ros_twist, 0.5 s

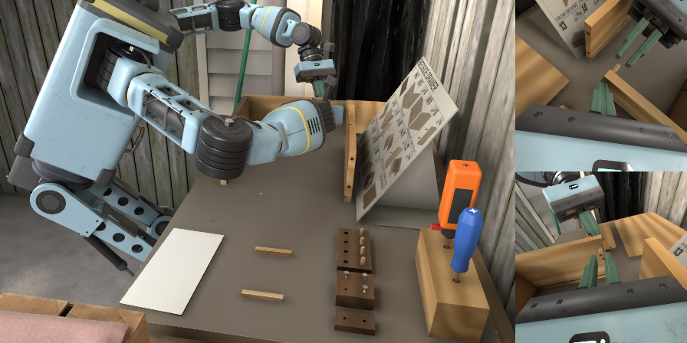R 581 -161 138, 37 89 -25, 92 -38 0, 14. L 607 -88 137, 7 -60 -80, -99 -11 0, 0. Base. Camera 154 -1256 551, 19 87 -46, 98 -22 0

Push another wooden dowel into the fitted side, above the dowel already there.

right_twist: {linear: {x: -0.016, y: 0.021, z: 0.000}, angular: {x: 0.00, y: 0.00, z: 0.00}}
right_gripper: {position: 0.014}
left_twist: {linear: {x: -0.001, y: -0.001, z: 0.000}, angular: {x: 0.00, y: 0.00, z: 0.00}}
left_gripper: {position: 0.000}
cmd_vel: {linear: {x: 0.000, y: 0.000}, angular: {z: 0.000}}
